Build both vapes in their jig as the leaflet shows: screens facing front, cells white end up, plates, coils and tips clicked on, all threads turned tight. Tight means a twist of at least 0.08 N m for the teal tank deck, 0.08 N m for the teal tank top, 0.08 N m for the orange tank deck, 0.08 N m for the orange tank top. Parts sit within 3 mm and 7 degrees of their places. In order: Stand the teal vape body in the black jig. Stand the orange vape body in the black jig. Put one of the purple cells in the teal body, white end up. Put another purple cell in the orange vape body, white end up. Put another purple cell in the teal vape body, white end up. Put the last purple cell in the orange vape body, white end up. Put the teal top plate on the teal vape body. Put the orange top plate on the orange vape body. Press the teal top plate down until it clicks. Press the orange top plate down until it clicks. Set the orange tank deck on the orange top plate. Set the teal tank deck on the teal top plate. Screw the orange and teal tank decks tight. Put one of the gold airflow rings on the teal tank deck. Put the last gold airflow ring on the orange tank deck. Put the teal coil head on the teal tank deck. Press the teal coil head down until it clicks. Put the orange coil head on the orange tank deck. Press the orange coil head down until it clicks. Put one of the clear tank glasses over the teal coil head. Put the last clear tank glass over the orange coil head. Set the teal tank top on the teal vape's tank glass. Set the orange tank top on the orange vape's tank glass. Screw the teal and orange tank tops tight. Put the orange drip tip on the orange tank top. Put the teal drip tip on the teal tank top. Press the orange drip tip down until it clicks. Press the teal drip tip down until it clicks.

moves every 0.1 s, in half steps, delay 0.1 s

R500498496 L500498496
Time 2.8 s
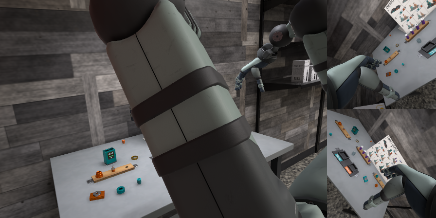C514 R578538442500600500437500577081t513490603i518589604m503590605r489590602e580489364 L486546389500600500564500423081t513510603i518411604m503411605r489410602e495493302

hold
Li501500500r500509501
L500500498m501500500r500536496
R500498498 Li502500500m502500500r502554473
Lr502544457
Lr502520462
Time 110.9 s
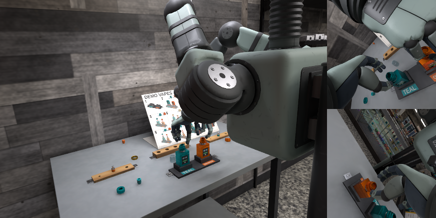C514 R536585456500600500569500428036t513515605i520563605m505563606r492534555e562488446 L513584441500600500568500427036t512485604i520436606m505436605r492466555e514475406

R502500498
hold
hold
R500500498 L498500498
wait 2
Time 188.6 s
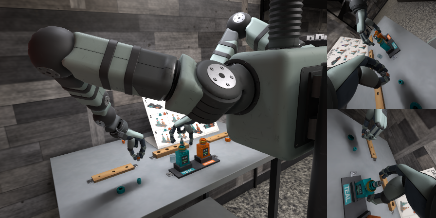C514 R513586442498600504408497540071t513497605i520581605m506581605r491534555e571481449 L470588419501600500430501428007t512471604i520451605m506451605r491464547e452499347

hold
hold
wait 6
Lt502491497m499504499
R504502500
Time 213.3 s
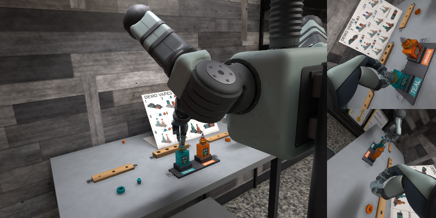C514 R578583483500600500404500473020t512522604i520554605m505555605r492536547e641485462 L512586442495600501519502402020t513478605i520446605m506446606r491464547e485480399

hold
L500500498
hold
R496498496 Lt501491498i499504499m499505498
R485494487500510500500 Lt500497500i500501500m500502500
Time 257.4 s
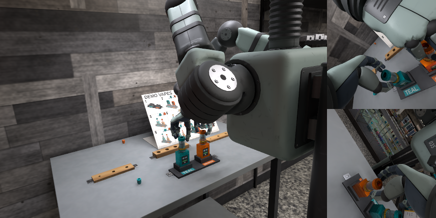C514 R536581456500600500568500427040t512513605i520566605m505565605r491534555e561488444 L512581442500600500569500428040t512487604i520434606m505435605r492466555e515472403

R502500498t500503500i500497500m500497500 L502500498t500497500i500504500m500503500
Rt500505500i500495500m500495500 L502502498t500495500i500505500m500505500
Rt500505500 Lt500495500i500505500m500505500
R502498498t500505500i500495500m500495500 Lt500496500i500506500m500505500
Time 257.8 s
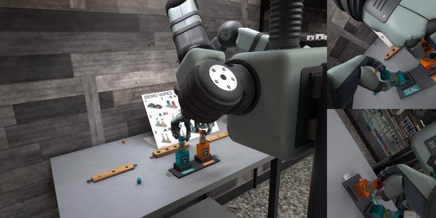C514 R536582456500600500568500427032t512517605i520562605m505561605r491534555e561488444 L512582441500600500569500428032t513484604i520439606m505439605r492466555e515472404

Rt500505500i500495500m500495500 Lt500496500i500506500m500505500
R502498498t500505500i500495500m500495500 Lt500496500i500506500m500505500
Rt500505500i500495500m500495500 Lt500496500i500506500m500500499
Rt500500499i500495500m500501500 Lt500500499i500502500m500501500
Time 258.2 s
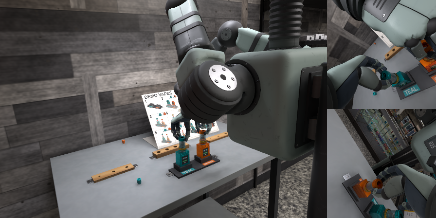C514 R536581456500600500568500427023t512521605i520557605m505557605r491534555e561488444 L512582442500600500569500428024t513481605i520445606m505443605r492466555e515472404

Rt500504499i499499500m500499500 Lt500496499i500503499m500503499
R502500498500504500500t501509498i499498499m500497499r500500499 L502498498500504500500t501491498i499505498m500506499r500500498
R502498498500526500500t501512497i499497498m500495498r500500497 L500498498500524500500t501494499i499503499m500503499
R502498498500548500500t501508498m500496498 L500500496500548500500t501493499i499503499m500503499r500500497e435498486
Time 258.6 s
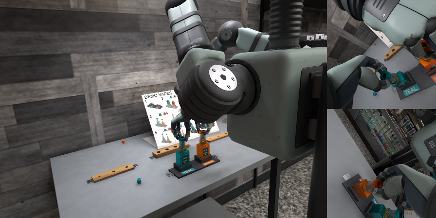C514 R536581456500600499559500419022t512522604i520556605m505557605r491534553e563488446 L512582442500600500560500420022t513480604i520446605m505444605r492466553e513472403

R502498498500564500500t501508498i499496499m500495498 L500500496500564500500
R502498496500572500500r500500498 L500500496500572500500t499493499m500503499r500500498
R500498496500574500500r500500498 L500500496500574498500i500503499m500504499r500500498
R500498496500572500500t501509498i500496499r500500498 L498500496500574498500t499492498i500504499r500500498e373528441
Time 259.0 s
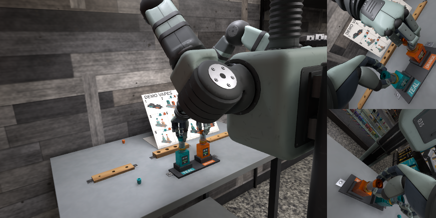C514 R536582456500600500518500402022t512522604i520556605m505557605r491534551e574486456 L512582441500600500520500402021t514479604i520446605m505444605r492466551e491473396

R502498498500574500500r500501498 L498500496500574498500t499491498m500505498r500500498e409520445
R502498498500580500500i500495499r500501498e570490534 L498500498500580500500r500500498e436518455
R504498498500590500500t501510498r500501498 L500500498500592500500i499505499r500499498
R504498498500598500500r500501498 L498500500500602498500t498492498
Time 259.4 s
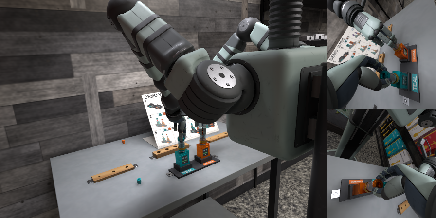C514 R536582456500600500460500408021t512522604i520556605m505557605r491535549e589483462 L512582441499600500463500407021t514478604i520446605m505444605r492466549e475477386

R500500498500600500500m500494498 L496500500500604498500
R500500498500602500500t502512497i499495499r500501499 L496500500500606498500
R502500498500604500500 L498500500498606498500i499504499r500499499
R502500498500604502500 L500500500498606498500
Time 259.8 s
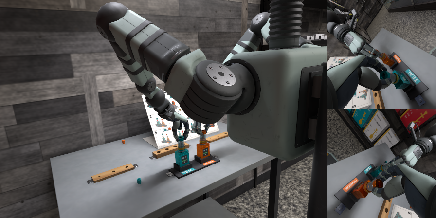C514 R536582455500600500405500468021t512523604i520556605m506557605r491536547e600479463 L511582442500600500406500466021t513478604i520447605m505444605r492465548e472482388

R502500500500602502500 L500500500500604500500
R502498500500600500500 L500500500500600500500
R502500498500592500500e450476465 L502500500500592500500
R500500496500584500500 L502500498500586500500
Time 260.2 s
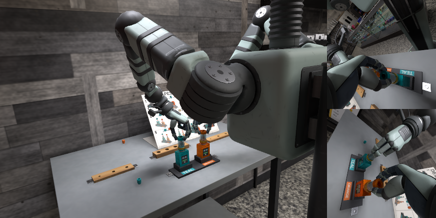C514 R537582456500600500404500529021t512523604i520556605m506557605r491536547e596474457 L511582442500600500404500528021t513478604i520447605m505444605r492464547e483484401

R500498496500580500500 L502500498500580500500
R500498498500578500500e404486427 L504498500500578500500
R500500496500578500500e419504446 L504498498500576500500
R500498498498580500500 L504500500500578500500t499492498i500503499
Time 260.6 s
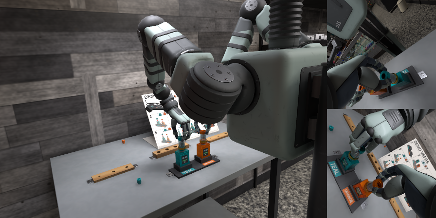C514 R536582456500600500434500575021t512523604i520556605m506557605r491536547e578471444 L511582442500600500435500576021t513478604i520447605m505444605r492464547e498486410

R502498500500574500500e439512451 L504498500500572500500t499494499i500502499m500504499
R502498500500544500500 L504498500500542500500t499493499i500503499
R502498498500516502500
Lt499495499i499502500
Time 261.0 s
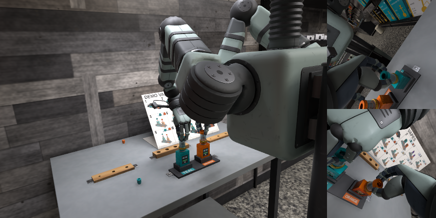C514 R536582456500600500464500593021t513523604i520556605m506557605r491536547e570472437 L511582442500600500464500593021t513478604i520446605m505443605r492464547e509486414

hold
Li499502499
Rt502510498 Lm500504499
Rt501505499i499498499m500497499 Lt499498500i500501500m500502500
Rt499500500i500501500m500501500 Lt500499500i500500501m500499500
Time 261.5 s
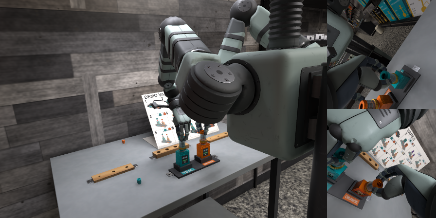C514 R536582456500600500463500593021t513522604i520556605m506557605r491536547e570472437 L511582442500600500463500593021t513479604i520446605m505444605r492464547e509486414

Rt500499500 Lt500501500i500499500
Ri500501500m500501500 Li500499500m500499500
Rt500499500m500501500 Lt500501500i500499500m500499500
Rt500498500i500502500m500502500 L502498498t500502500i500498500m500498500
Rt500495500i500506500m500505500r500499501 Lt500506500i500493500m500495500r500501501
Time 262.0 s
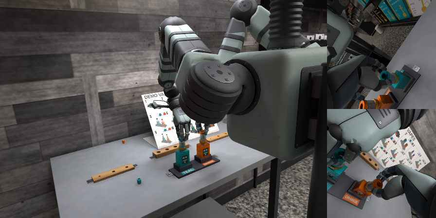C514 R536582456499600500463500593025t513520605i520558605m506559605r491536547e570472437 L511582442500600500463500593025t513480604i520444606m506441606r492464547e509486414

Rt500493500i500509500m500507500r500499504 Lt500508500i500488499m500493500r500501504
Ri499507500m500505500r500498505 Lt500505500i499488499r500502505
Ri499503500r500498506 Li500494500r500501505
Rr500499504 Li500501500r500501504
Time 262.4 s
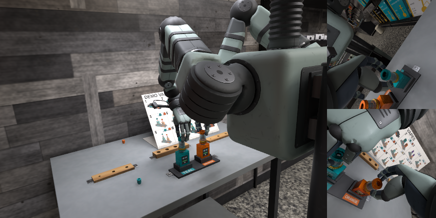C514 R536582456500600500463500593039t513514605i520566605m506565605r491535551e570472437 L512582442500600500463500593041t513487604i520432605m506435606r492466551e509486414

Ri500499500r500500503 Lr500500503
hold
L500500496
Lr500500501
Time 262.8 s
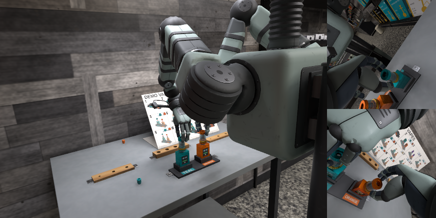C514 R536582456499600500463500593040t513513605i520566605m506566605r491534555e570472437 L511582442500600500463500593040t513487604i520434605m506434606r492466555e509486414

hold
R500500498500482500500 L502500498500484500500
R500500498500458500500 L500500498500458500500
R502500498500438500500e557496557 L498500498500438502500
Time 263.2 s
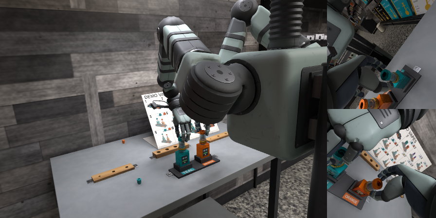C514 R536582456500600500451500587040t513513605i520566605m506566605r491534555e573472440 L511582442500600500451500587040t513487604i520434605m506434606r492466556e504486413

R502500498502426500500e567492552 L498498498500426502500
R502500498502420500500e573496550 L500498498500420500500
R502498498502420500500 L500498496500420500500
R500496498500420502500 L500498496500422500500
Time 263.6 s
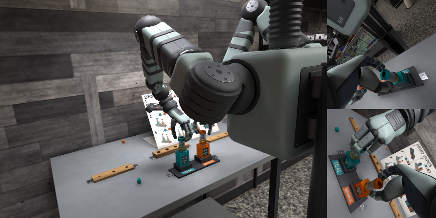C514 R536582456500600500412500548040t513513605i520566605m506566605r491534555e588471452 L511582442500600500412500548040t513487604i520434605m506434606r492466556e488485405

R502500500500414500500 L500498498500416500500
R502500500502406500500 L502500498502408500500
R500498498502398500500 L500500496500400502500
R500498498500396500500 L500498494500398500500e453490439
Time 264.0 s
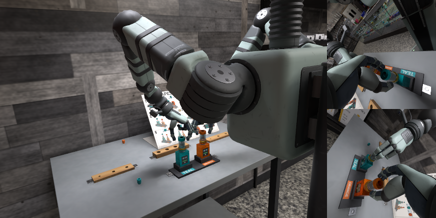C514 R536582456500600500401500484040t513513605i520566605m506566605r491534555e602478462 L511582442500600500401500484040t513487604i520434605m506434606r492466556e476483393

R500498498500396500500 L500498494502398500500
R500498498500396500500 L502498496502398502500
R500498498500396500500 L504498498500398502500
R504500498500396500500 L504498500500398500500
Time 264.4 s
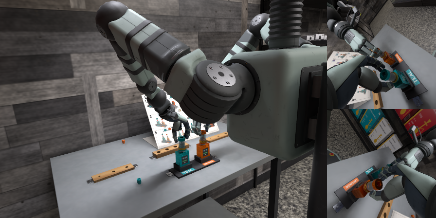C514 R536582456500600500447500415040t513513605i520566605m506566605r491534555e594482463 L511582441500600499446500416040t513487604i520434605m506434606r492466556e472479384

R504500498500402500500 L504498500502404502500e541476522
R502498498500412500500 L504498498502412502500e556476537
R502498498500418500500 L504498498500418502500
R502498498500422500500 L504498500500420500500
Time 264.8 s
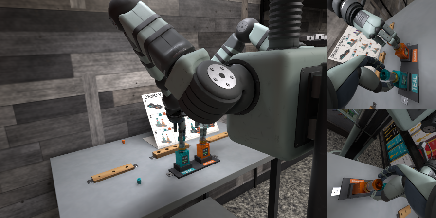C514 R536582456500600500508500400040t513513605i520566605m506566605r491534555e579485459 L511582441500600499506499400040t513487604i520434605m506434606r492466556e484473391

R502500498500426500500 L506498500502422500500
R502500498500424500500 L506498500502422502500e621492553
R502500498502420500500 L504498500500420502500
R500498498502432500500 L500498500500430500500e570514532
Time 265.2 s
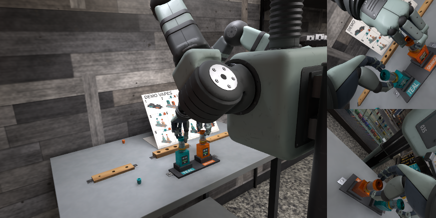C514 R536582456500600499554500416040t513513605i520566605m506566605r491534555e566487449 L512582441500600500552500415040t513487604i520434605m506434606r492466556e510471402

R498498498500462500500 L500498498502458500500
R498500498500488500500
hold
hold
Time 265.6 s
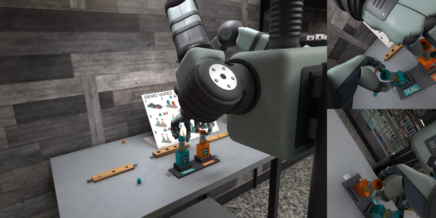C514 R536582456500600500568500426040t513513605i520566605m506566605r491534555e561488444 L512582441500600500567500426040t513487604i520434605m506434606r492466556e515472404

hold
R502496496t500501500i500499500m500499500 Lt500499500i500501500m500502499
Rt500505500i500495500m500495500 Lt500496500i500504500m500505499
Ri500495500 L500498498t500495500i500505500m500505500
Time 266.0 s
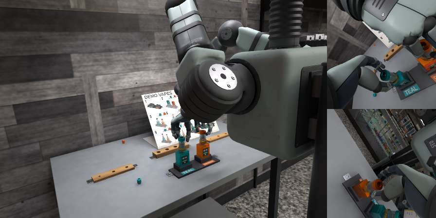C514 R536581456500600500568500426037t513514605i520564605m506564605r491534555e562487444 L512582441500600500567500425038t513486604i520435605m506436605r492466556e515472404

Rt500505500i500495500m500495500 Lt500495500i500505500m500505500
Rt500505500i500495500m500495500 Lt500496500i500504500m500504500
Rt500504500i500495500m500495500 Lt500496500i500504500m500505500
Rt500504500i500494500m500495500 Lt500496500i500504500m500505500
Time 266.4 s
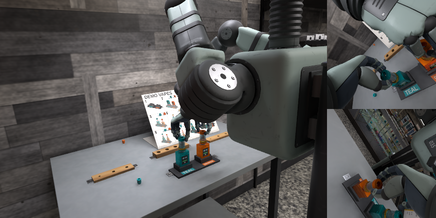C514 R536581456500600500567500426025t513520605i520558605m506558605r491534555e562487444 L512582442500600500567500425027t513481605i520441605m505441605r492466556e514472404

Rt500500499i500494500m500499500 Lt500496500i500504500m500499500
Rt500503499i500499499m500498499 Lt499500500i500504500
R500498498500504500500t501509498i499498499m499497499r500500499 L502500498500504500500t500498499i500501500m500502499
R500498498500524500500t501513497i499497498m499496498r500500497 L500500498500524500500t500493498i499503499m500505499r500500499
R502498498500548500500t501509498i499496499 L500500496500548500500r500500497
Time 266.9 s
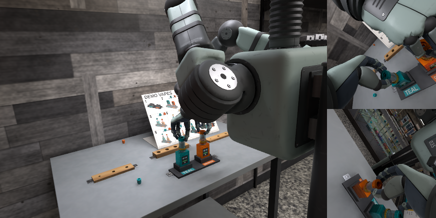C514 R536581456500600500565500424023t513521604i520556605m505557605r491534555e563487446 L512582442500600500564500423024t513480604i520443606m505442605r492466556e512471403

R502498498500566500500 L500500496500566500500t501492499m500504499
R502498496500574500500r500500498 L500500496500572500500i500504499m500504499
R502498496500576500500t501508498i500495499r500500498 L500500496500576498500t501492498r500500498
R502498496500576500500t501509498r500500498 L500500496500578498500t500491498m500505499r500500498e379526439
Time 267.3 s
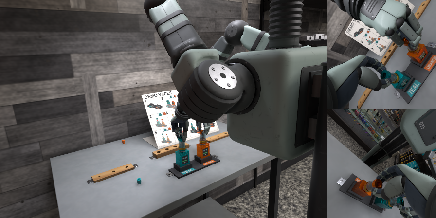C514 R536582456500600500516500401022t513521604i520556605m505556605r491534551e575486456 L512582441500600500516500401023t513478604i520443605m506443605r492466552e489473395

R502498496500576500500r500501498 L498500496500578500500t500490498i499505499r500500498e423518450
R504498498500582500500i499495499r500501498 L500500498500584500500t500490497m500506498r500500498
R504500498500592500500r500501498e578490530 L500500498500594500500r500500498
R502500498500600500500t501510498m500496499r500501498 L498500500500602500500i499506498r500500498
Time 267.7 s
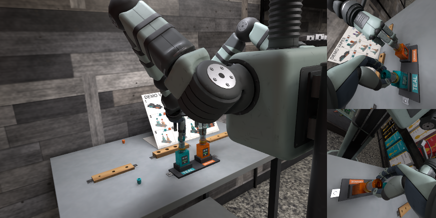C514 R536582456500600500465500406022t512521604i520556605m505556605r491535549e590483463 L512582441500600500466500406022t513478604i520443605m506443605r492466550e474478385

R502500498500602500500t502511498i499494499m500495499 L498500500500604500500r500499498
R502500498500602502500r500501499 L498500500500604500500
R502500498500602502500i499494498 L498500500500602500500
R502500500500602500500 L500500500500602500500
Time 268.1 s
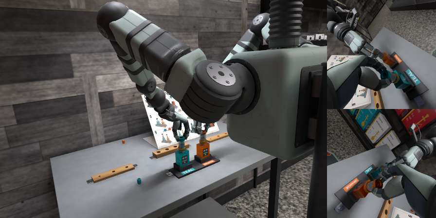C514 R536582455500600500411500454022t512522604i520556606m505556605r491536547e602479464 L511582442500600500411500454022t513478604i520444605m506443605r492465548e473482389

R502500500500602500500 L500500500500604500500r500499499
R500500498500598500500 L500500498500600500500
R500502498500592500500e447484471 L500500498498592500500
R500500498500586500500e439494473 L502500498498584500500
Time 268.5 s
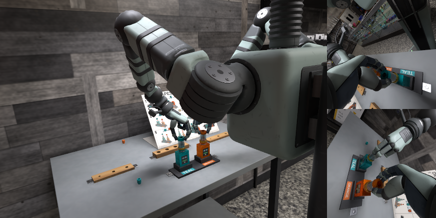C514 R536582456500600500403500525022t512522604i520556605m505556605r491536547e596474458 L511582442500600501403500525022t513478604i520444605m506443605r492464547e484484402

R500500498500582500500 L504500498500580500500
R500500498500578500500 L502498498500576500500
R500500496500576500500 L502498498500576500500
R500500496500580500500e412502421 L502500498500580500500
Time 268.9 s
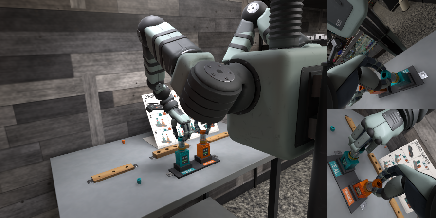C514 R536582456500600500433500574021t513522604i520556605m505556605r491536547e577471444 L511582442500600500433500574022t513478604i520444605m506443605r492464547e499486411

R502500496500566500500e442512453 L504498498500564500500
R502498498500534500500 L504498500500532500500
R502500500500510500500
hold
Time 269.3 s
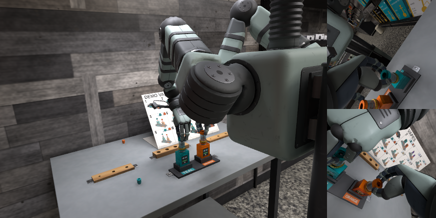C514 R536582456500600500463500593022t513522604i520556605m505556605r491536547e570472437 L512582442500600500464500593022t513478604i520444605m506444605r492464547e509487414

hold
Lt499490498i500505499r500499500
Rt500505499i499497499m500498499 Lt499495499i500502499m500502499
R502498498t500499500i500501500m500501500 L502498498t501500500i499500500m500500501r500501500
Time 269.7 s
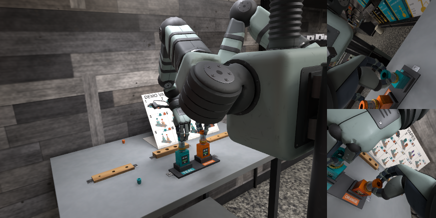C514 R536582456500600500464500593022t513522604i520556605m505556605r491536547e570472437 L511582442500600500464500593022t513478604i520444605m506443605r492464547e509487414

Lt500501500i500499500m500499500r500501500
Rm500501500 Li500499500
Rt500499500i500501500m500501500 Lt500501500i500499500m500499499
Rt500498500i500502500m500502500 Lt500502500i500498500m500498500
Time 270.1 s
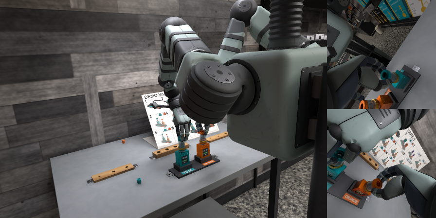C514 R536582456500600500464500593025t513520605i520558605m505557605r491536547e570472437 L511582442500600500464500593025t513480604i520442605m506442605r492465547e509486414

Rt500495500i500505500m500505500r500500501 Lt500505500i500495500m500494500r500500501
Rt500493500i500508500m500507500r500499504 Lt500506500i500494500m500493500r500501504
Ri500506500 Lt499505500i500495500r500502505
Rr500499504 Lr500502505
